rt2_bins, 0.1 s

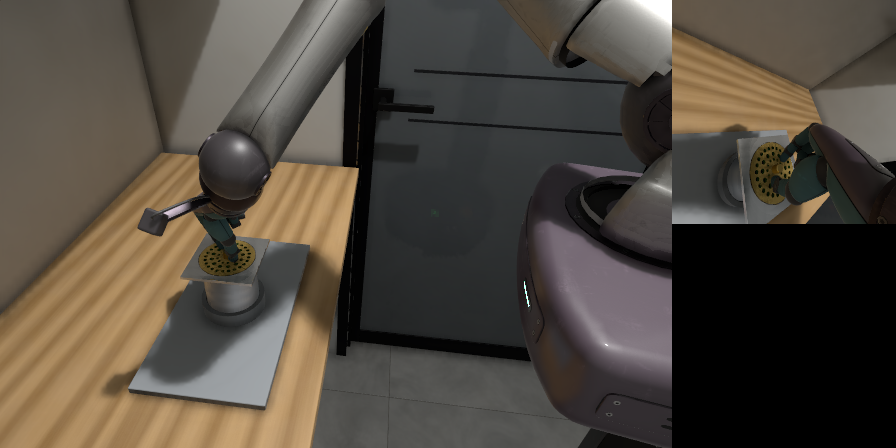R 552 -71 134, -8 -15 -98, 83 -55 2, 12, tips 15 28 124, 15 66 126, 6 43 68, -10 40 62, -22 40 55. Camera 238 385 568, 23 -78 -59, -95 -30 2

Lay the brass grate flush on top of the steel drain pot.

0 127 128 136 128 128 128 223 128 128 128 128 128 128 128 128 128 128 128 129 128 128 128
